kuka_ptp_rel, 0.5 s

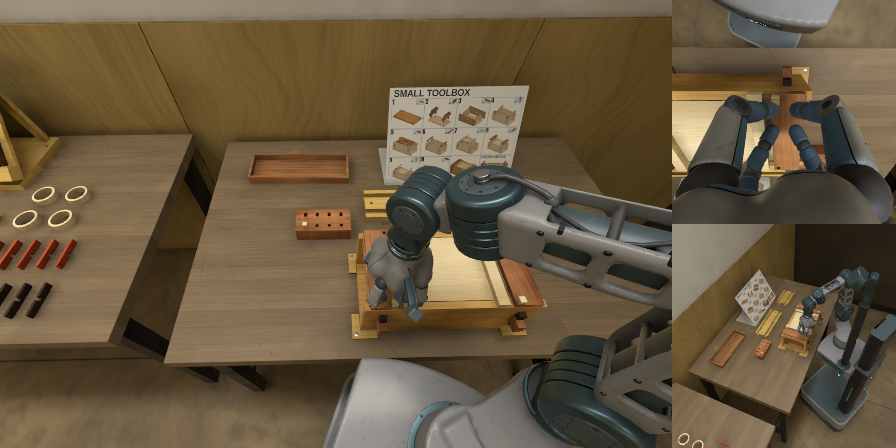R joints 42 -116 -1 117 1 63 4, 272 181 1000, 1 1 -100, 37 93 1, 27, tips 0 -23 158, 23 0 157, 0 23 157, -23 0 157. Torso joints 583. Base. Head 22 54. Camera 7 189 1545, 55 22 -81, 37 -93 0

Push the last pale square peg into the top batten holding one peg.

PTP_REL {A1 -11.96, A2 14.20, A3 15.51, A4 -16.76, A5 0.18, A6 1.23, A7 -2.19}
GRIP(27.8)
